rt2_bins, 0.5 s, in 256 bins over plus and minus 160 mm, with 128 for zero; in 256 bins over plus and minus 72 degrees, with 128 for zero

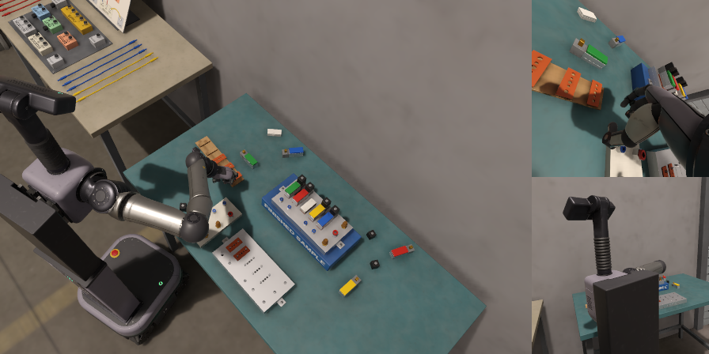R 419 -333 919, -1 1 -100, 65 -76 -1, 21, tips 14 16 90, 14 63 92, 6 36 62, -8 34 55. Base. Camera -220 -848 2323, 45 24 -86, 52 -85 4

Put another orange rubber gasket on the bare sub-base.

0 167 167 127 128 128 75 188 128 128 128 128 128 128 128 128 128 128 128 128 128 128 128
